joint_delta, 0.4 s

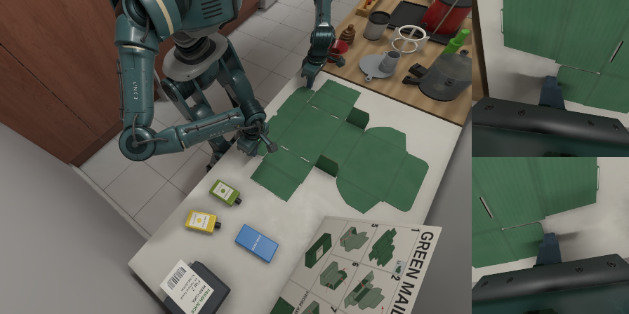R joints 34 47 -61 114 52 -90 58, 359 -200 15, 1 0 -100, 0 -100 0, 0. L joints 45 48 -74 113 55 -85 63, 361 193 12, 0 1 -100, 0 -100 -1, 0. Torso joints 400. Base. Camera 599 -526 710, -35 35 -87, 79 61 -8

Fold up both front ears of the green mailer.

R475555565528608585450500 L498499500499501504500500
